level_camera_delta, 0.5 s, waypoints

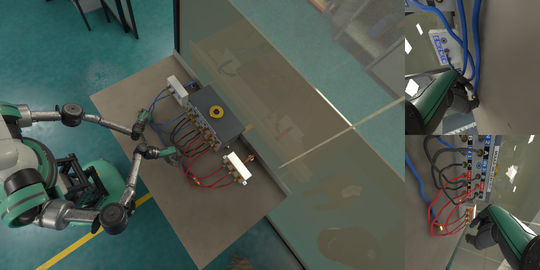R -19 1182 296, 60 59 -54, 68 -1 74, 7, tips 15 31 124, 15 63 126, 6 44 74, -10 40 66, -22 39 59. L -267 1342 646, -49 59 64, -80 0 -60, 6, tips 15 -32 124, 15 -62 126, 6 -44 74, -10 -40 66, -21 -39 59. Base. Camera 1354, 8 93 36, 100 -9 0

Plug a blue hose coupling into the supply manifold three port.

R500500500500500500501t500500501i500500500m500500500r500500500l500500500 L500500500500499499494t500490498i501512497m501500497r500500497l500500498 B500500500
